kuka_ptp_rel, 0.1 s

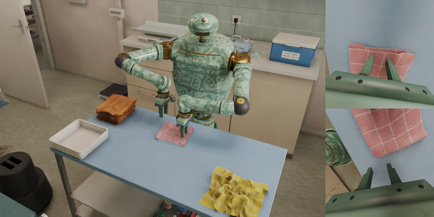R joints 101 34 -109 128 -126 90 -16, 355 -113 72, 0 0 -100, 100 -9 0, 41. L joints 77 23 -90 106 -144 106 141, 410 53 19, -1 0 -100, 100 1 -1, 35. Torso joints 300. Base. Camera 1613 611 1001, -74 -43 -52, -49 87 -2

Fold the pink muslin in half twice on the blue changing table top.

L: PTP_REL {A1 -0.12, A2 -0.08, A3 -0.06, A4 0.02, A5 -0.12, A6 -0.04, A7 0.14}
